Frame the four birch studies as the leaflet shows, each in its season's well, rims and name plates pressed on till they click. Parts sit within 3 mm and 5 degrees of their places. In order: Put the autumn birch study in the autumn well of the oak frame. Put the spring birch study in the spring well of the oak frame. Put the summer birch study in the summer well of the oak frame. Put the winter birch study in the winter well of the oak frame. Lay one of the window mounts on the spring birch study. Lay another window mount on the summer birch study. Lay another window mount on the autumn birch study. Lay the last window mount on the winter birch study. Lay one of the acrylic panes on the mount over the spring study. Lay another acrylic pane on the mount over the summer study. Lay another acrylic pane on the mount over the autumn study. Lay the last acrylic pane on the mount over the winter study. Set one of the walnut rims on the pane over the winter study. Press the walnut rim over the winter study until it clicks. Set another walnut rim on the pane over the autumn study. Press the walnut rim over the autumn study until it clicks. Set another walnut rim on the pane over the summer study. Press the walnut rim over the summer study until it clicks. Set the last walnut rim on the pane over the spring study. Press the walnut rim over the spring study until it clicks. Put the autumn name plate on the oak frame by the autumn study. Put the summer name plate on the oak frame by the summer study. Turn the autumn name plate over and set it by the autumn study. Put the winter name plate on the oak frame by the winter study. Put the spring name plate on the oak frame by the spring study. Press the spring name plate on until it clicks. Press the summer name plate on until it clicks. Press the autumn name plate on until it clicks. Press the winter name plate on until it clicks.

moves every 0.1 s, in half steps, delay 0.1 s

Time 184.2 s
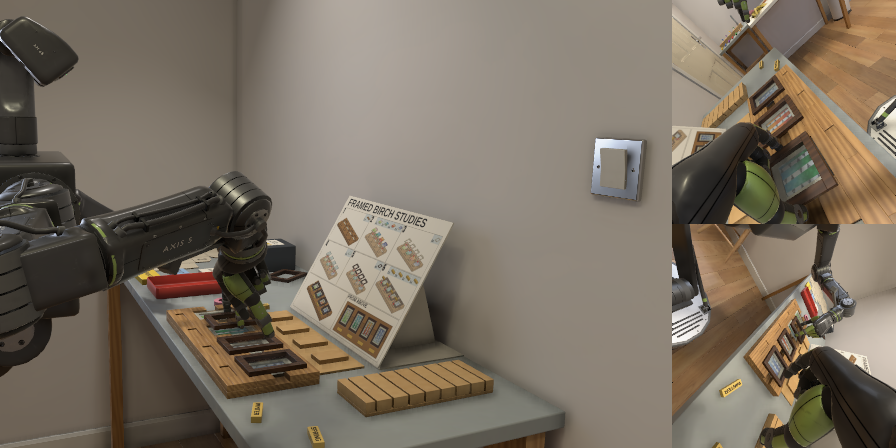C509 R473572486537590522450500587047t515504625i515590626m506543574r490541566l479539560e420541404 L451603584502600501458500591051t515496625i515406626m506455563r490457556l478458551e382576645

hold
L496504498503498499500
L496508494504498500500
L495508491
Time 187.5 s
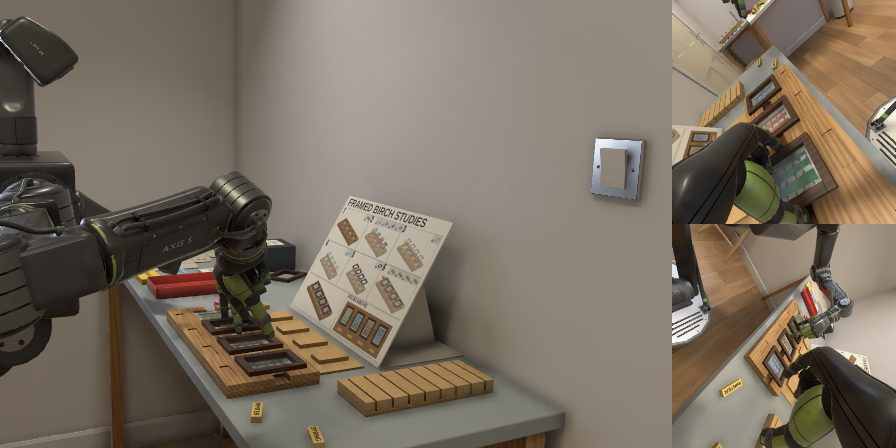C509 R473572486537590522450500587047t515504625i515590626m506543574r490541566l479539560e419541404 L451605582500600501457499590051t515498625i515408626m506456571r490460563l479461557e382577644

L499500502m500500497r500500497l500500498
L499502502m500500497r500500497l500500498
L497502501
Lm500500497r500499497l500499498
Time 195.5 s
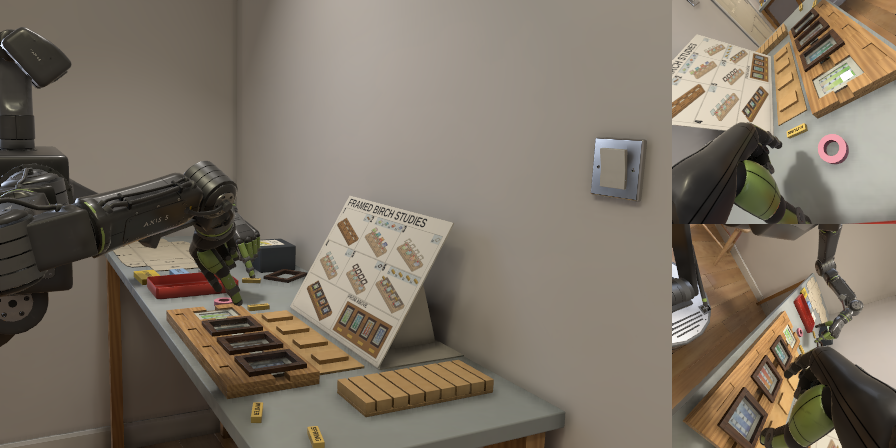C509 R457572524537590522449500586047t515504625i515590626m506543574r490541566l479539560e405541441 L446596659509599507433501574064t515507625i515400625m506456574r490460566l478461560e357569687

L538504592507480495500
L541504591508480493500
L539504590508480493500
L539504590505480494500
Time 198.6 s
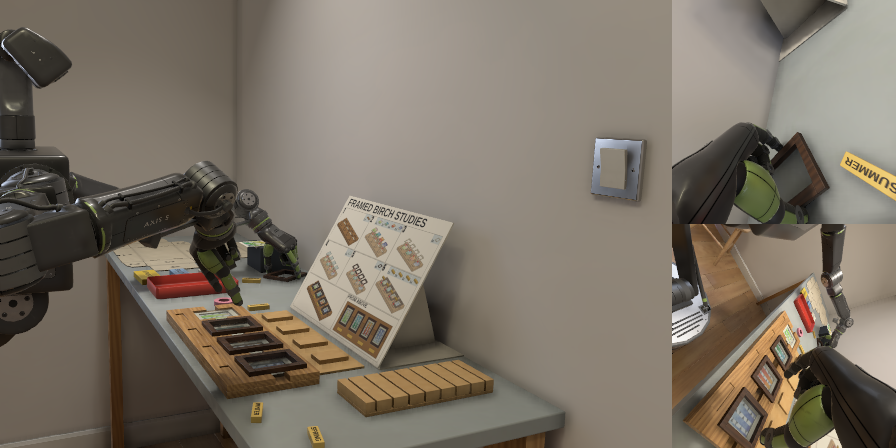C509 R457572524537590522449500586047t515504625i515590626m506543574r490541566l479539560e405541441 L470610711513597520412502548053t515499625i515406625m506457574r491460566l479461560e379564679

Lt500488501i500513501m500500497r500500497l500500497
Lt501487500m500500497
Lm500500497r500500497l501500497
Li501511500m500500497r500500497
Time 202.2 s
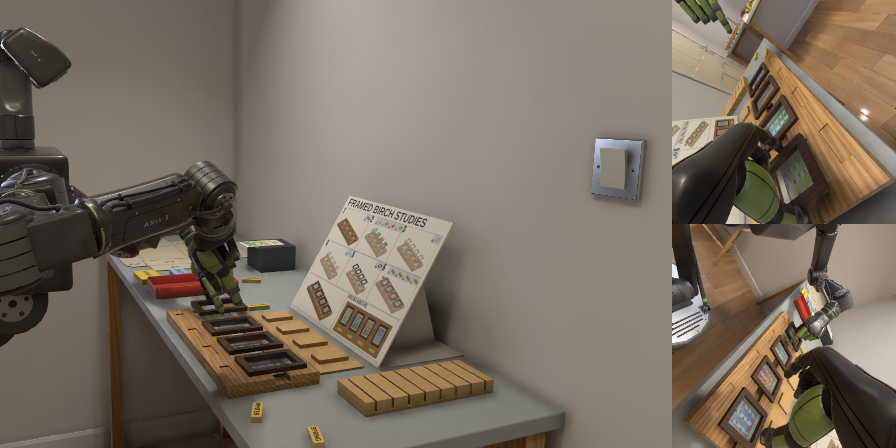C509 R457572524537590522449500586047t515504625i515590626m506543574r490541566l479539560e405541441 L438603607524596512458499591052t515499624i515409625m506455563r490457556l478458551e370581675

L496504500500498496500
L494508499e488502506
L493508497499498497500
L495504496
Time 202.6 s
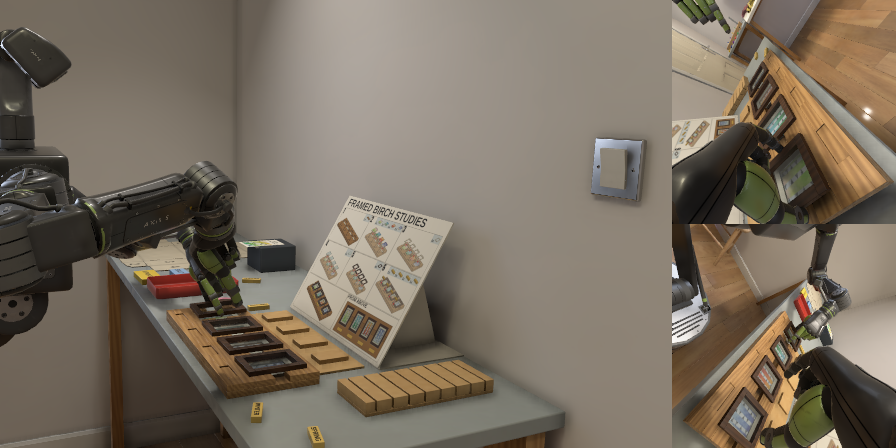C509 R457572524537590522449500586047t515504625i515590626m506543574r490541566l479539560e405541441 L438604607526596512457500591052t515499624i515409625m506455563r490457556l478458551e369581676

L497502496
L498502499
hold
Lt500491501i500508501
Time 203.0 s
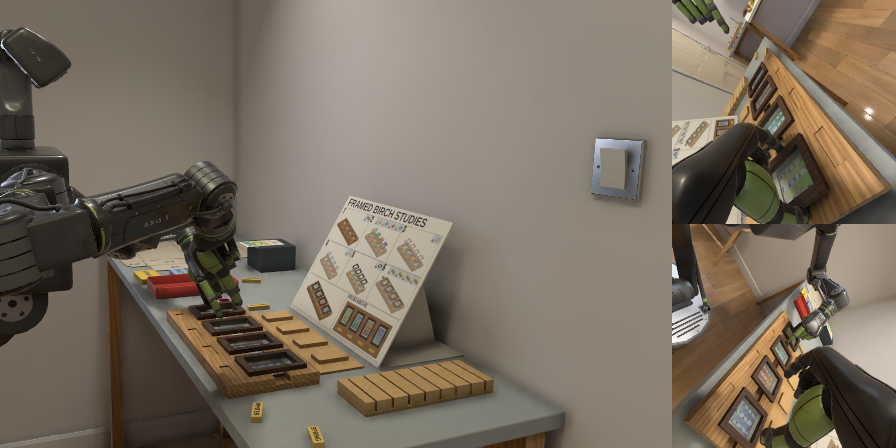C509 R457572524537590522449500586047t515504625i515590626m506543574r490541566l479539560e405541441 L437605606526596512457500590052t515499624i515409625m506455563r490457556l478458551e368582675

Lt500497500i500503500
Lt500501500i500499500
Lt500503500i500497500
Lt500505500i500495500
Lt500505500i500495500m500501505r500502504l500501504
Lt500502500i500497500m500502507r500501504l500501503
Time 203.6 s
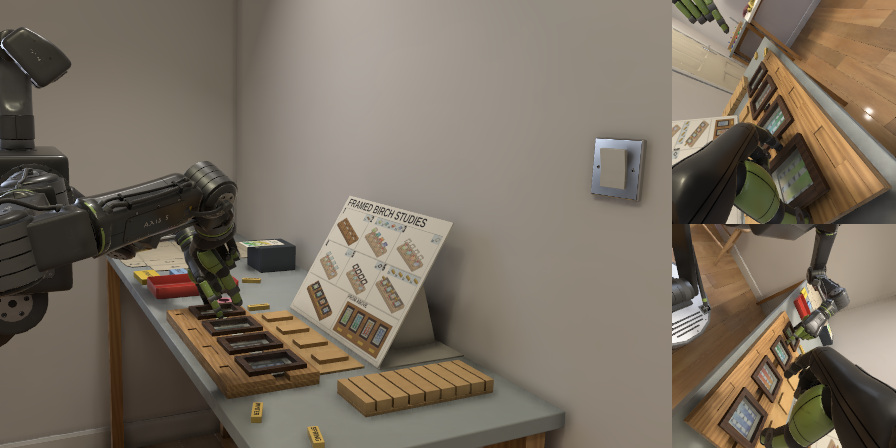C509 R457572524537590522449500586047t515504625i515590626m506543574r490541566l479539560e405541441 L437605606526596512457500590058t515502624i515405625m506455563r490457556l478458551e368582675

Lm500502507r500502507l501502506
Li500501500m500500506l500501503
Lm500500505r500500504l500500503
Lr500500502l500500502
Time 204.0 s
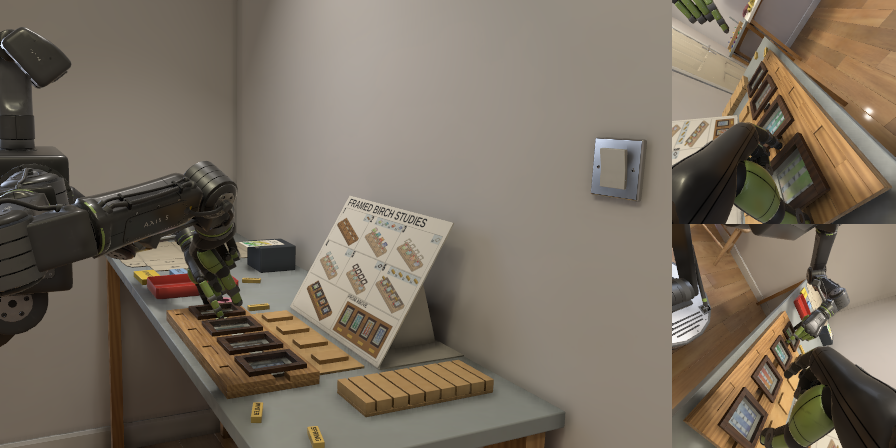C509 R457572524537590522449500586047t515504625i515590626m506543574r490541566l479539560e405541441 L437605606526596512457500590060t515504624i515402625m506457571r490459563l478460556e368582675

Lr500500502
hold
L499496502r500500501l501500501
L505482504
L510468507497500501500
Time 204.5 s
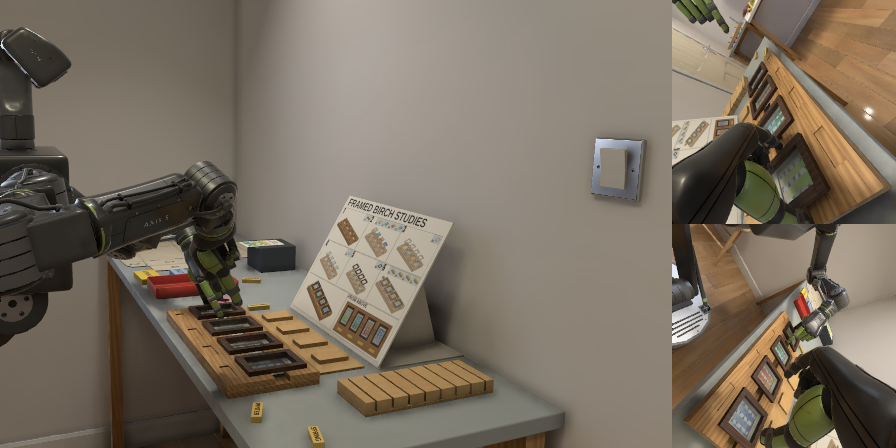C509 R457572524537590522449500586047t515504625i515590626m506543574r490541566l479539560e405541441 L437605606526596512457500590060t515504624i515403625m506457574r490459565l478461559e368582675

L510474507494500513500
L506486505489502523500
L503494504491502518500
hold
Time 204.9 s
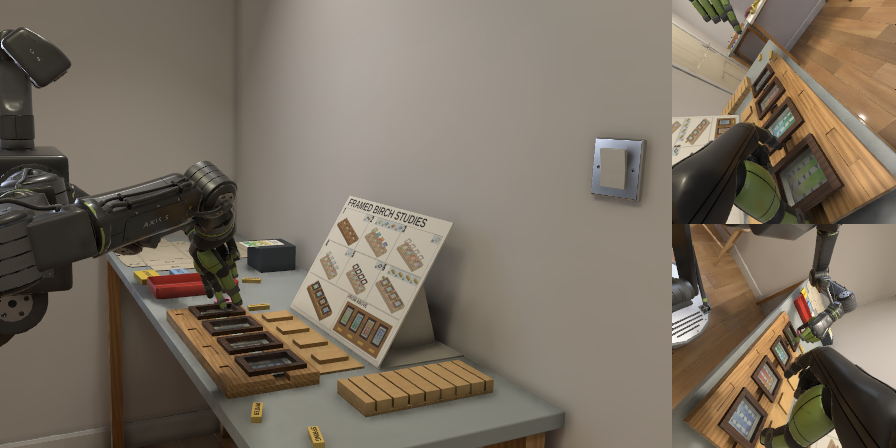C509 R457572524537590522449500586047t515504625i515590626m506543574r490541566l479539560e405541441 L439600607518598508458500591060t515504624i515403625m506457574r490459566l479460559e372579675

L497498501
Lt500494500i500507500
Lt500488500i500513500
Lt500489500i500512500
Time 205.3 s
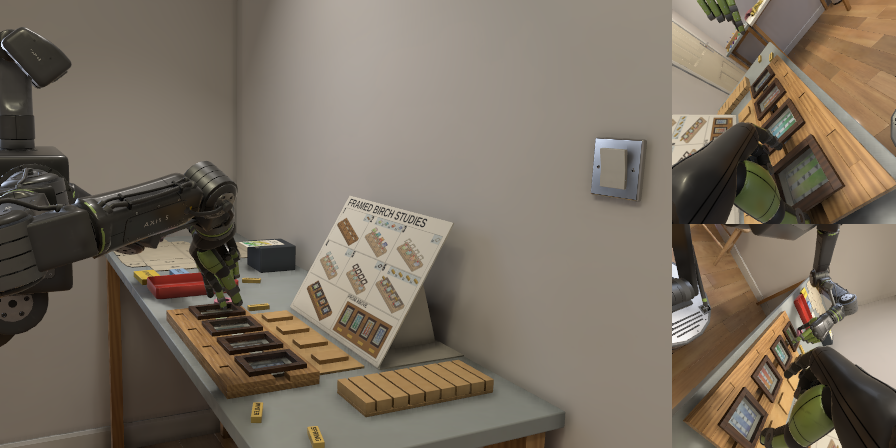C509 R457572524537590522449500586047t515504625i515590626m506543574r490541566l479539560e405541441 L439600607515599507458500591057t515503625i515404625m506457574r490459566l479460559e373578675

Lt500491500i500505500
Lt500496500i500503500
Lt500501500
Lt501489499i501515499m500500499r500500499l500500499
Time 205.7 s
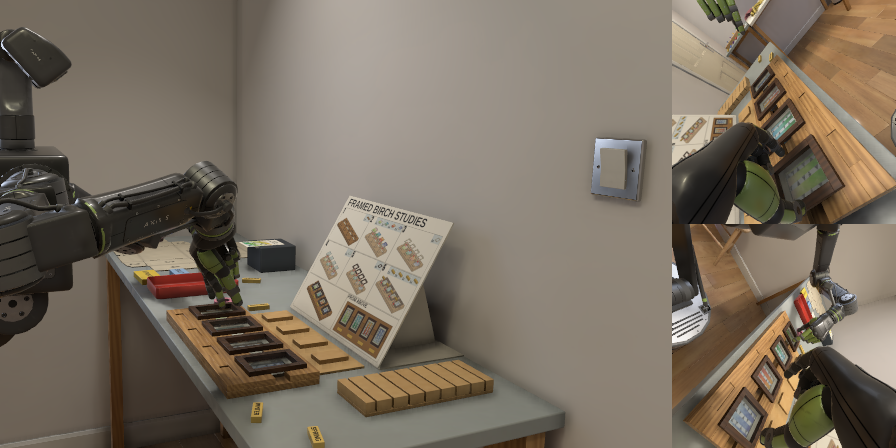C509 R457572524537590522449500586047t515504625i515590626m506543574r490541566l479539560e405541441 L439600607515599507458500591040t515491625i515415625m506457574r490459566l479460559e373578675

Lt500498500i500501500m500500501r500500501l500500501
L499500502t501485499i501512499m500500499r500500499l500500499
L497508501t499504500i499493500m500500501r500500501l500500501
L497516501t500505500
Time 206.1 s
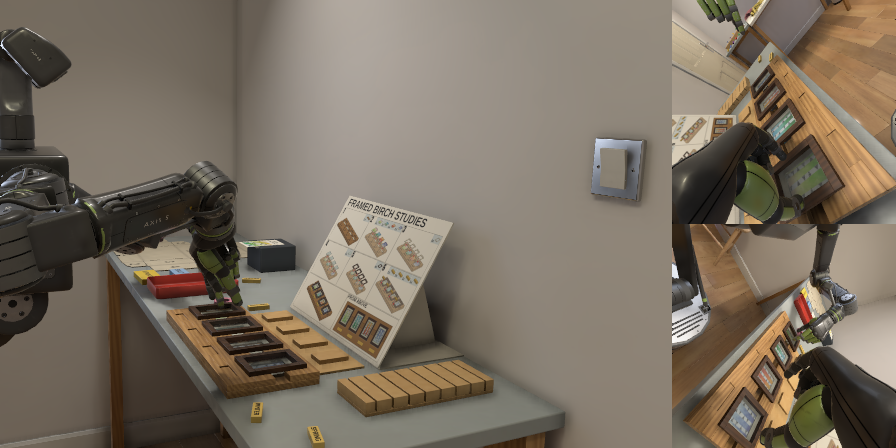C509 R457572524537590522449500586047t515504625i515590626m506543574r490541566l479539560e405541441 L439600607515599507458500591029t515484624i515423625m506457574r490459566l479461559e373579675

L497520501
L499520502i500497500
L498524504
L498530504t500502500i500496501
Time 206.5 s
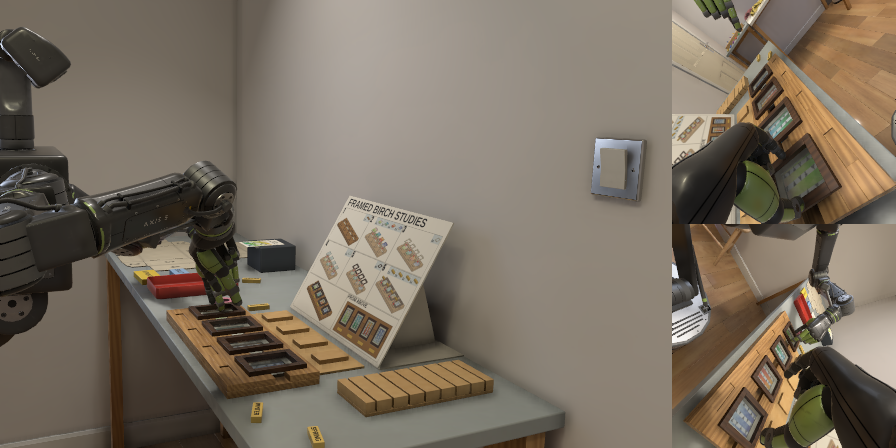C509 R457572524537590522449500586047t515504625i515590626m506543574r490541566l479539560e405541441 L439602607516599507458501591034t515488624i515420625m506457575r490459566l479461560e372580675

Li501496501
Lt501502501
Lt502502501i502495501
Li501494500
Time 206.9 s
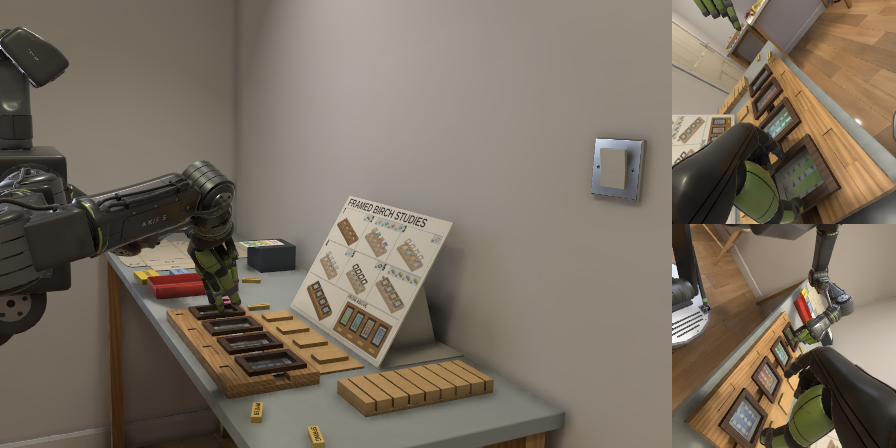C509 R457572524537590522449500586047t515504625i515590626m506543574r490541566l479539560e405541441 L439603606516598507458501591035t514488624i514420625m506457575r490459566l479461560e372580675

Lt502505501i501491500
L499516506t502506501
L499500506498500504500t502508501i501488500
L505488509496492503500t502510500i501489500
L507478512493482501500t501506500i500499500
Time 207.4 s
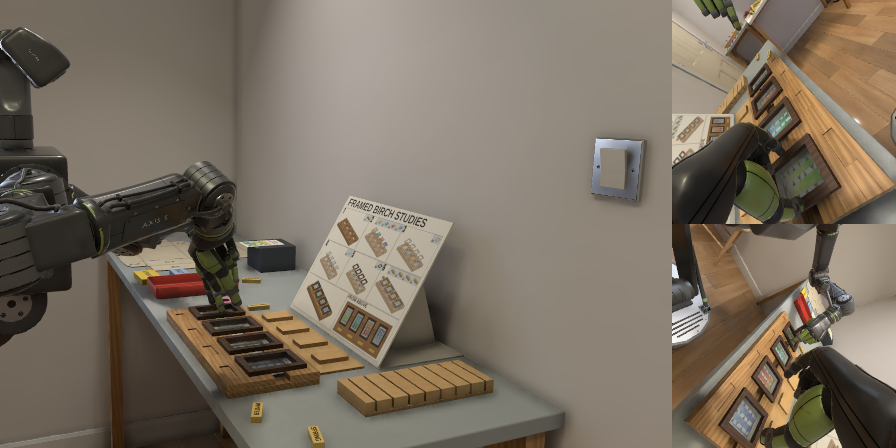C509 R457572524537590522449500586047t515504625i515590626m506543574r490541566l479539560e405541441 L439602607515599507457499591041t515490625i515412625m506457575r490459566l479461560e372580675

L508482515490474502500t500499499i500504500
L507492517488470503500t499497500i499506500
L511498519488468503500
L513498519488466503500t499499500
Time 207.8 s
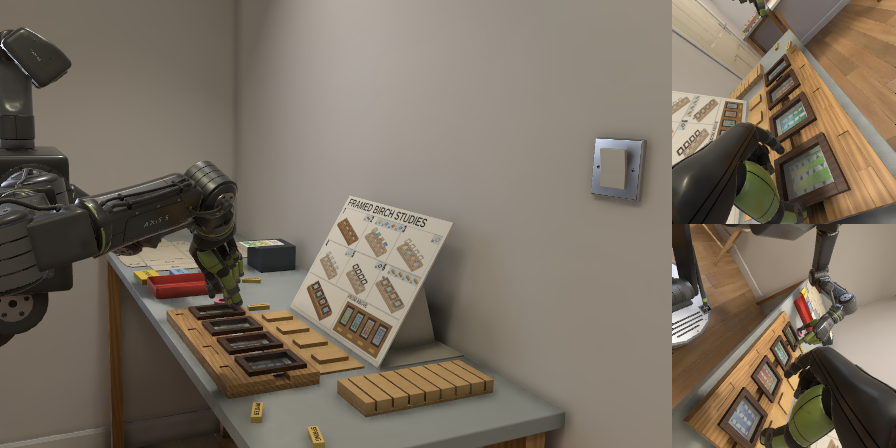C509 R457572524537590522449500586047t515504625i515590626m506543574r490541566l479539560e405541441 L441600610512599503442504581045t516494624i515412625m506457575r490459566l479461560e371580676

L513498519487464505500
L511498519487466505500
L511498519489466504500
L513498519489466504500
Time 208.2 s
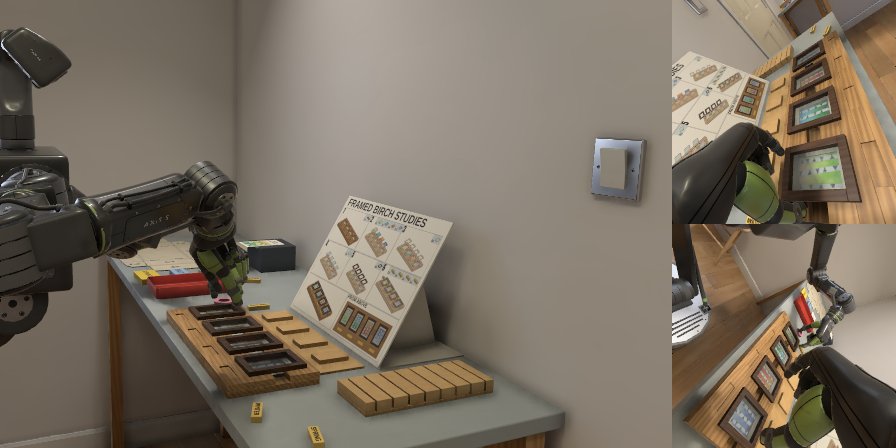C509 R457572524537590522449500586047t515504625i515590626m506543574r490541566l479539560e405541441 L444599613508600496422509563043t515493625i515414625m506457575r490459566l479461560e368582676

L513498519488466503500
L510498520488466503500
L510498520489464504500
L511498519488464506500
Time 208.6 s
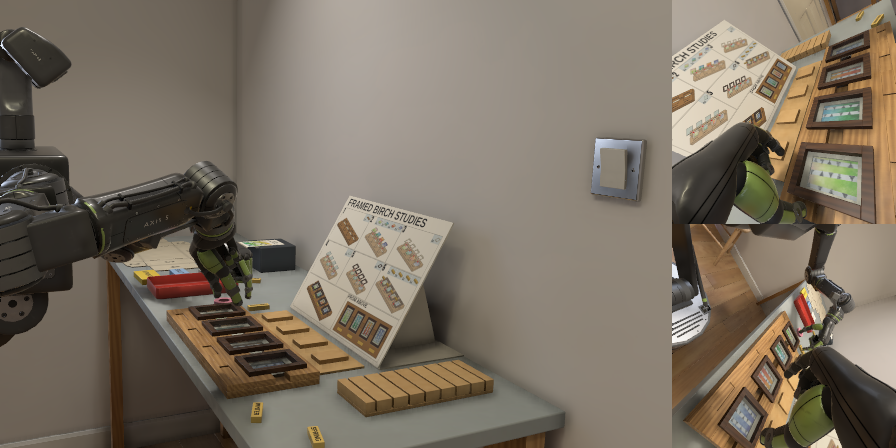C509 R457572524537590522449500586047t515504625i515590626m506543574r490541566l479539560e405541441 L447599617507599489409511539043t515493625i515414625m506457575r490459566l479461560e366584675

L511498519487466505500
L511500519488466503500
L511500519489466504500
L511498519489466504500
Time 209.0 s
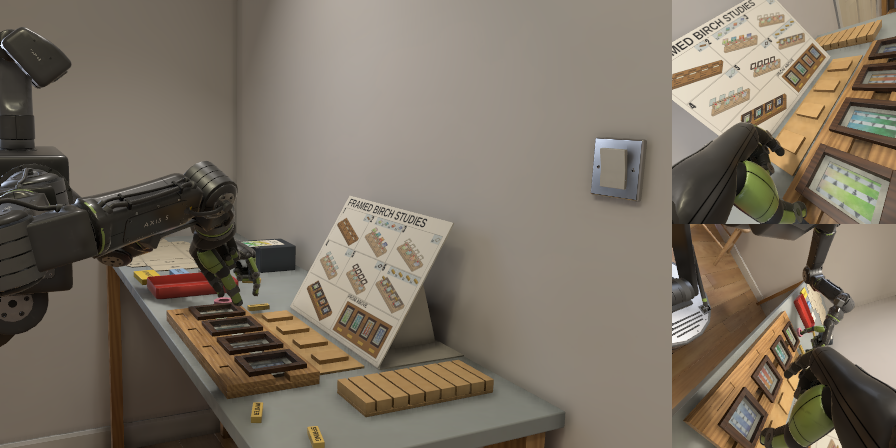C509 R457572524537590522449500586047t515504625i515590626m506543574r490541566l479539560e405541441 L450599621507598482401510512043t515493625i515414625m506457575r490459566l479461560e365586674

L510498520488466506500
L512500521487464505500
L515502525488466503500
L516504528489468504500
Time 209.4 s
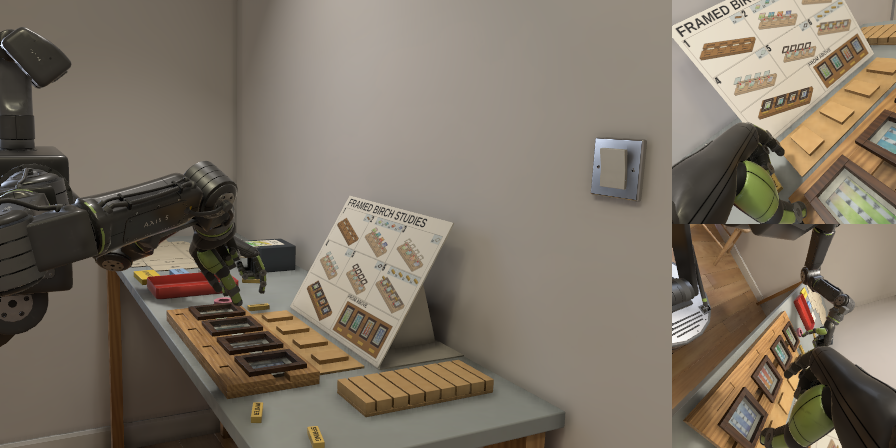C509 R457572524537590522449500586047t515504625i515590626m506543574r490541566l479539560e405541441 L453599624509596475401506485043t515493625i515414625m506457575r490459566l479461560e366589671

L517508530491472505500
L520510532492476503500
L518512531496484500500
L516512528498492499500
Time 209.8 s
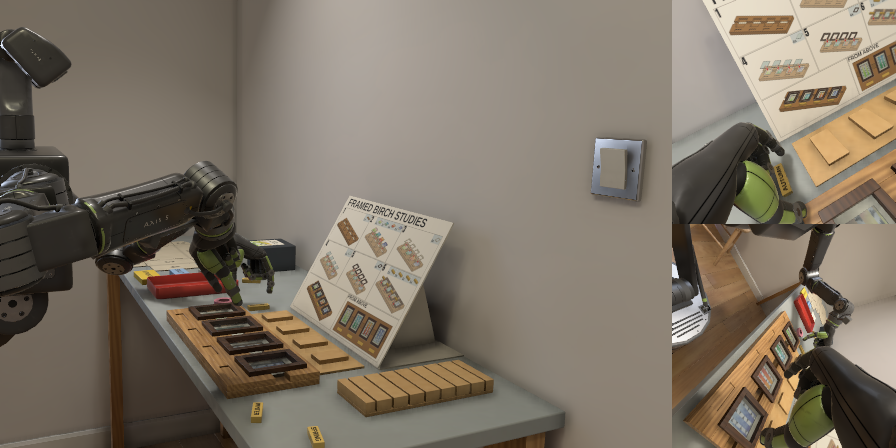C509 R457572524537590522449500586047t515504625i515590626m506543574r490541566l479539560e405541441 L457601630512595470407501464043t515493625i515414625m506457575r490459566l479461560e367590669

L509508518
hold
L497498501500500500500
hold
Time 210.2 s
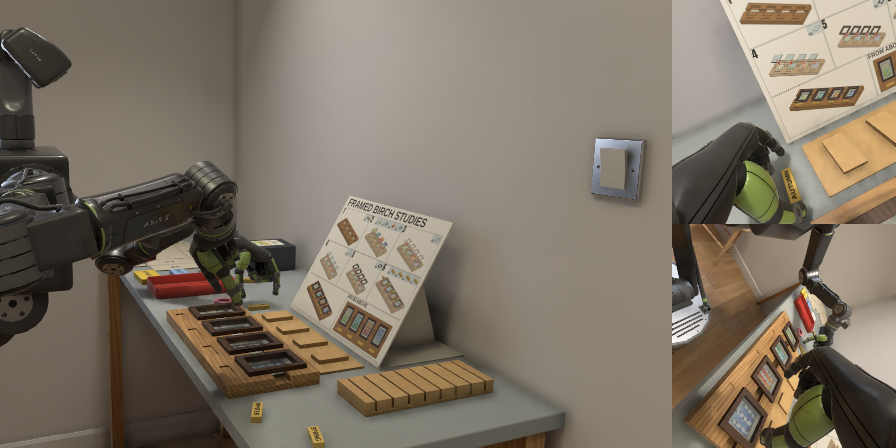C509 R457572524537590522449500586047t515504625i515590626m506543574r490541566l479539560e405541441 L460603634514594470408501461043t515493625i515414625m506457575r490459566l479461560e367590669

L497500501
L496506503
L496516505498500499500
L495522506
L496526505498498499500
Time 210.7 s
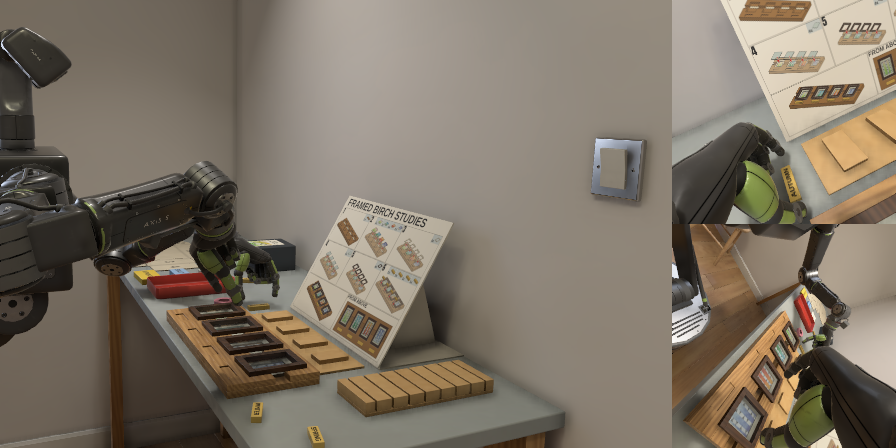C509 R457572524537590522449500586047t515504625i515590626m506543574r490541566l479539560e405541441 L459605634514594469408500461043t515493625i515414625m506457575r490459566l479461560e366591669

L496524503
L497518501
L497510501
hold
